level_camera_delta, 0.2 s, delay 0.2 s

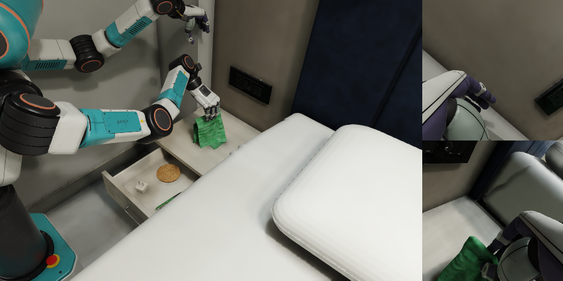R 32 787 980, 9 100 3, 84 -6 -54, 5, tips 16 37 122, 21 60 122, 4 54 124, -13 51 120, -28 53 107. L -23 523 1109, 18 97 19, -66 26 -70, 60, tips 15 -10 122, 21 -85 123, 4 -85 123, -12 -86 120, -27 -87 105. Camera 1035, 3 69 73, 100 -4 0

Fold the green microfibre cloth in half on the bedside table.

R504458505495484498495t501514495i500496499m500493497r500500500l500500500 L500501500500500500501t500501500i500500500m500500500r500500500l500500500
